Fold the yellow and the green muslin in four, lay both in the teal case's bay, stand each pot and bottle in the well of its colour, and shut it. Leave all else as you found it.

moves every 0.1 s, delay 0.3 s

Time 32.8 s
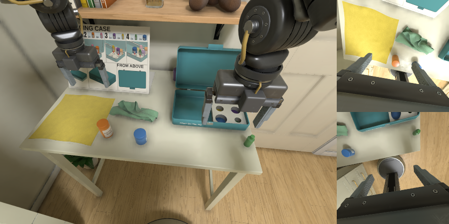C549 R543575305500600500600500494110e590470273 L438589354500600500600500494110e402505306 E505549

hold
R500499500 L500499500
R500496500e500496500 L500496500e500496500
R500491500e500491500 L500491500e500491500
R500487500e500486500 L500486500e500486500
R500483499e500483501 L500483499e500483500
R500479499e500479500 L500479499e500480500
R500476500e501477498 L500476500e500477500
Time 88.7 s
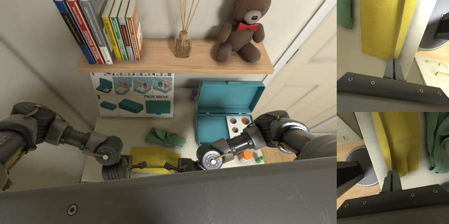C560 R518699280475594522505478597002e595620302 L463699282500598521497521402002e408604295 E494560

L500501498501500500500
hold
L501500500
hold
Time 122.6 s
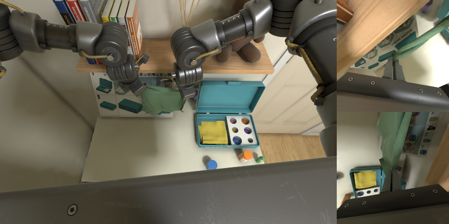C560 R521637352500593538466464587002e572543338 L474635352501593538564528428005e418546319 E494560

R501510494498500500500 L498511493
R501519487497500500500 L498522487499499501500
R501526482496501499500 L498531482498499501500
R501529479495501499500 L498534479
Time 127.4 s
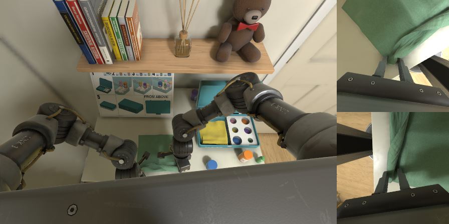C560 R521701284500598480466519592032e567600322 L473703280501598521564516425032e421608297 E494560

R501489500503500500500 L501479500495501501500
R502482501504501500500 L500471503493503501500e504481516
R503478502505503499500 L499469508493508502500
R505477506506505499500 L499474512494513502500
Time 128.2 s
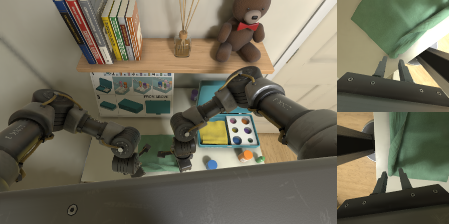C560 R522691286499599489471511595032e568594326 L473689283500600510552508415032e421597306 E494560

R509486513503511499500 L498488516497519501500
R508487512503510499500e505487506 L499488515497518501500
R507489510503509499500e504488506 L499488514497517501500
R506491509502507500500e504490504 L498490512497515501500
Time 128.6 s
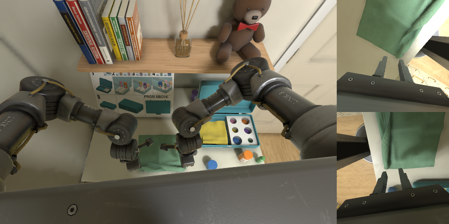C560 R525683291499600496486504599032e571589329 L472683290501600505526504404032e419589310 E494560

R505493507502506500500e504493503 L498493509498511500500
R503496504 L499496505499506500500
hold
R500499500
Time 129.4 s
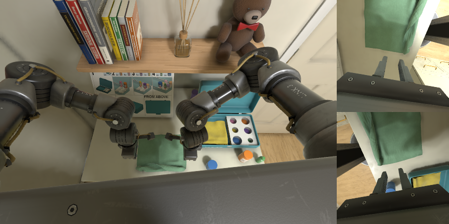C560 R528678296500600500500500600032e573584331 L471678297500600500499500400032e418582312 E494560

R498529500500498500500 L502529496500498500500e504520492
R497539499500497500500 L503538495500497500500e505525489
R497542500500497500500 L503542494500497500500e505528487
R497540500500498500500 L503540495e505528486
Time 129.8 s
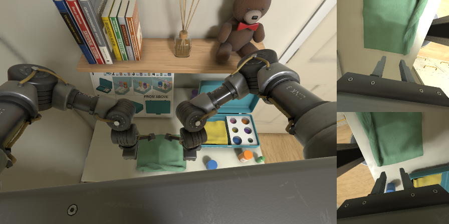C560 R528681297500600500500500600038e573587330 L471681296500600500500500400038e418585311 E494560

R498530500 L502530497501499500500e503520489
R499519499 L501519498e502511494
R500510500 L500510500
R500507500 L499508500
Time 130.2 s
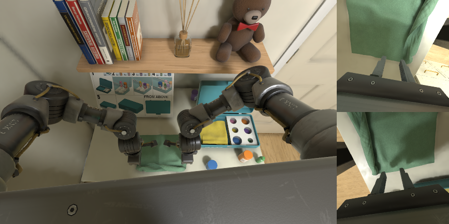C560 R527700296500600500496500600038e573599323 L473700294500600499504499400038e421598305 E494560

R500505500 L500505500
hold
hold
hold
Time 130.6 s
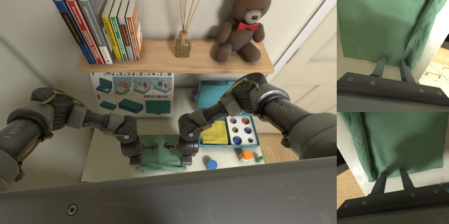C560 R527704296500600500496500600038e573601322 L473704294500600500504500400038e422599304 E494560

hold
hold
R500502500500500500462 L500503500500499499462
hold
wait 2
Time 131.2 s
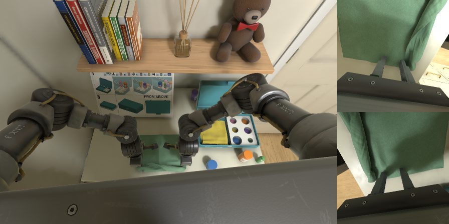C560 R527704297500600500496500600038e572601323 L473704294500600500504500400034e421600304 E494560

hold
hold
hold
hold
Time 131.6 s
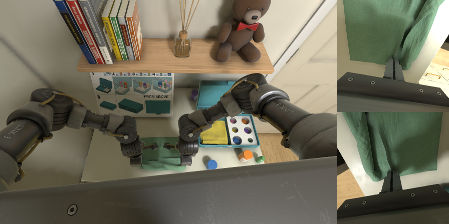C560 R527704297500600500496500600002e572601322 L473704294501600500505500400002e421600304 E494560

hold
R500489501 L499490500
R500476501 L499476500
R500463502 L500463501
R500456501e497472516 L500456501e499472515
R500453501e494468517 L500453501e502468517
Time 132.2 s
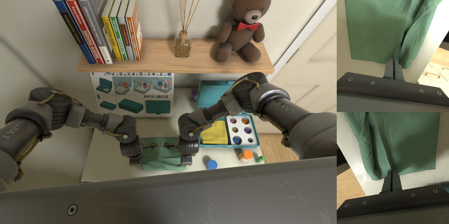C560 R526699296500600500496500600002e573598324 L472699294501600500505500400002e420597305 E494560

R500454503e494467516 L500453504
R500457511e498466514 L500457511
R499462521e503465513 L500463521
R500475532 L500475532
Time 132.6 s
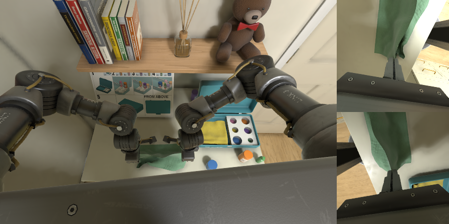C560 R527683297500600500496500600002e572589329 L472683295501600501505501400002e419588310 E494560

R500487538 L500487538
R499495534 L500495535
R499499525 L499499526
R499500513 L499500513
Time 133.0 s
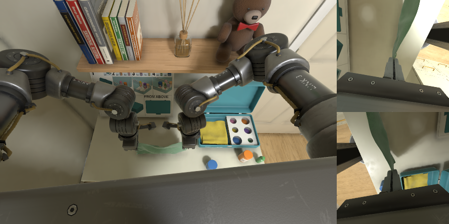C560 R526669307500600500496500600002e574576334 L472669305500600500505500400002e418575315 E494560

L499500504
R500500500
L500500499
hold
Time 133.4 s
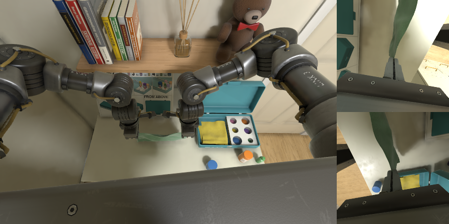C560 R526669316500600500496500600002e577572335 L472669314501600500505500400002e417572315 E494560

hold
hold
hold
hold
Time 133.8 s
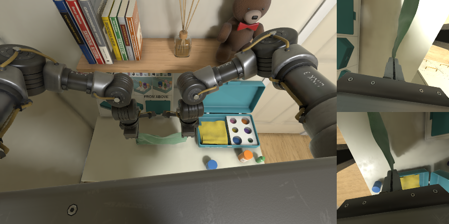C560 R526669316500600500496500600002e577573335 L472669314501600500505500400002e417572315 E494560

hold
hold
hold
hold
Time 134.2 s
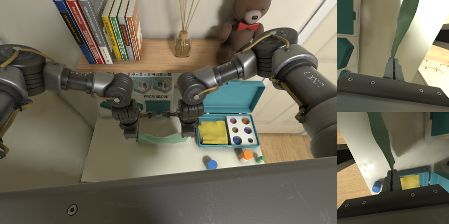C560 R526669316500600500496500600002e577573335 L472669314501600500505500400002e417572315 E494560

hold
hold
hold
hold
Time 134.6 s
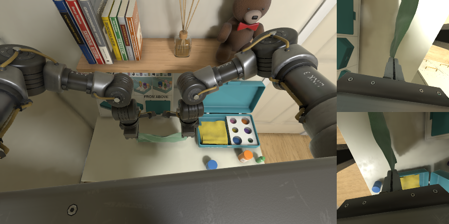C560 R526669316500600500496500600002e577573335 L472669314501600500505500400002e417572315 E494560

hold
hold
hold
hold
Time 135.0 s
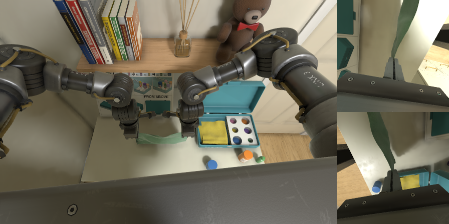C560 R526669316500600500496500600002e577573335 L472669314501600500505500400002e417572315 E494560

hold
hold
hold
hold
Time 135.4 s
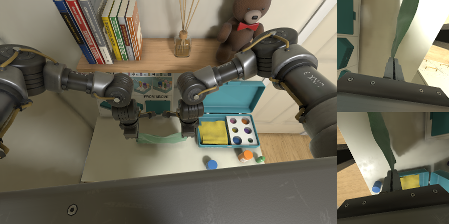C560 R526669316500600500496500600002e577573335 L472669314501600500505500400002e417572315 E494560

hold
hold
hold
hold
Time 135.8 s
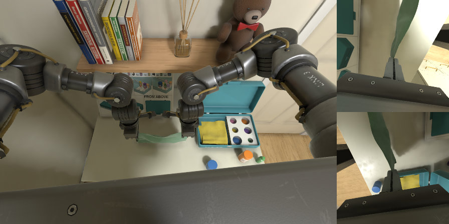C560 R526669316500600500496500600002e577573335 L472669314501600500505500400002e417572315 E494560

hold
R500509496502500500500 L500509496503500500500
R500519491504500500500 L500519491506500500500
R500524487505500500500 L500524488508500500500
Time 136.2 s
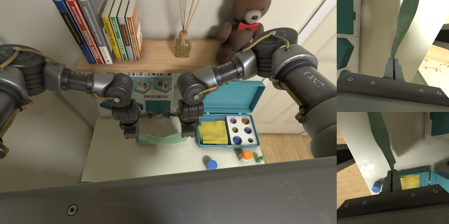C560 R526669316500600500496500600002e577573335 L472669314501600500505500400002e417572315 E494560

R500523487505499500500 L501523487509500500500
R500523485505499501500e493520493 L500523485509500501500
R501523484505500501500 L500523484509500501500
R501521483505500500500 L501522483509500500500e508523492
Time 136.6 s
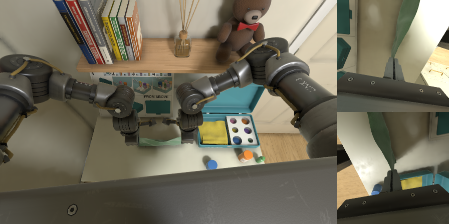C560 R526677312500600506496494600002e574581332 L472678309500599510505510401002e418580313 E494560

R501520481504500500500 L501521481509500500500
R500519480505500500500 L500519481509501500500
R500519480505500500500 L500518480509500500500
R500518480505500500500 L501517479510500500500e506531482
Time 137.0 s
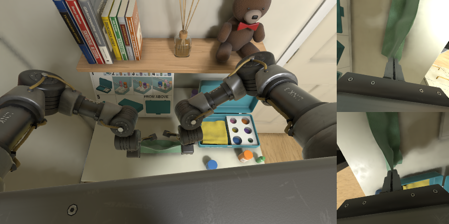C560 R526686306499599512496488599002e572587330 L472686303499598521505521402002e421588310 E494560

R501517479505500500500 L501516478510500500500e503535477
R501515478505500500500 L500514478509500501500e503533477
R500513479505500500500 L500513479508500501500
R500511480504500500500 L501510480507500500500
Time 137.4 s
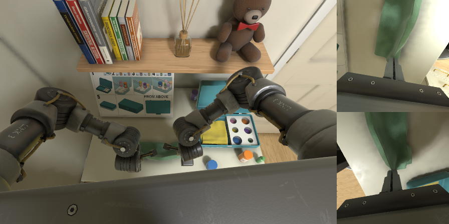C560 R526694297499598519496481598002e568597325 L473694295499594534504534406002e424599305 E494560

R501509480 L501508481505500500500
R501507482501500500500 L500506482503500500500
R501505484501500500500 L500505484502500500500
R500503486e490508492 L500503486502500500500
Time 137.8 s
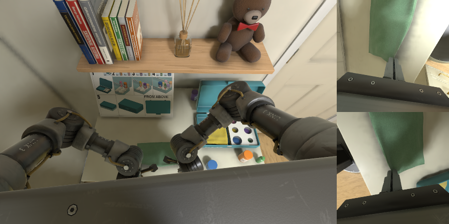C560 R527699287499597525496475597002e562607317 L473699285498589545504545411002e426614294 E494560

R500502488 L500502488e490511484
R500501493 L499501492
hold
hold
